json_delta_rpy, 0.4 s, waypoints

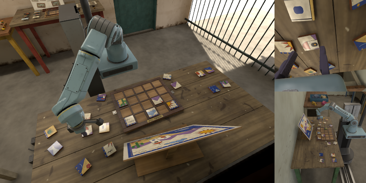R -260 -533 52, -1 1 -100, -6 -100 0, 62. Base. Camera -113 -899 656, 22 63 -75, 93 -37 -4

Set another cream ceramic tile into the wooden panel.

{"arm": {"position": {"x": -0.1, "y": 4.0, "z": -36.5}, "rotation": {"roll": 0.1, "pitch": -0.1, "yaw": -0.5}}}
